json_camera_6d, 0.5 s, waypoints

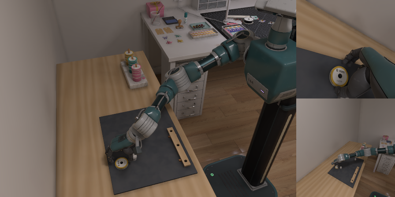R -114 256 1109, 1 77 64, -100 -4 7, 59, tips 15 9 124, 24 84 125, 7 84 125, -10 40 66, -22 39 60. Base. Camera 948, -3 -76 -64
{"arm": {"position": [-0.114, 0.256, 1.109], "rotation": [-0.078, 0.636, -0.768, -0.997, -0.041, 0.068], "gripper": 0.059, "thumb": [0.015, 0.009, 0.124], "index": [0.024, 0.084, 0.125], "middle": [0.007, 0.084, 0.125], "ring": [-0.010, 0.040, 0.066], "little": [-0.022, 0.039, 0.060]}, "base": [0.000, 0.000, 0.000]}

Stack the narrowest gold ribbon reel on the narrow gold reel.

{"arm": {"position": [-0.114, 0.271, 1.121], "rotation": [-0.087, 0.641, -0.762, -0.996, -0.052, 0.069], "gripper": 0.059, "thumb": [0.015, 0.010, 0.124], "index": [0.024, 0.083, 0.125], "middle": [0.007, 0.084, 0.125], "ring": [-0.010, 0.040, 0.066], "little": [-0.021, 0.039, 0.059]}, "base": [0.000, 0.000, 0.000]}
